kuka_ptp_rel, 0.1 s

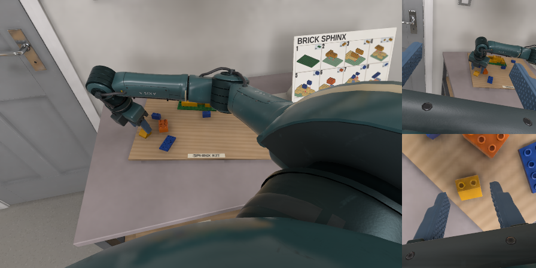R joints 68 29 -71 79 -126 103 119, 552 -220 56, 8 -30 -95, -97 -25 -1, 51. L joints 31 40 43 142 -75 88 7, 310 242 435, 65 -76 -7, -76 -65 -5, 110. Torso joints 365. Base. Head -44 47. Camera 87 -55 494, 50 -47 -73, -69 -72 0

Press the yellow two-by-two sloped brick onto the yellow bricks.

R: PTP_REL {A1 -0.49, A2 -0.12, A3 -0.26, A4 -0.42, A5 -0.35, A6 -0.73, A7 0.00}
L: PTP_REL {A1 -0.02, A2 -0.02, A3 0.08, A4 -0.01, A5 0.04, A6 0.03, A7 -0.02}
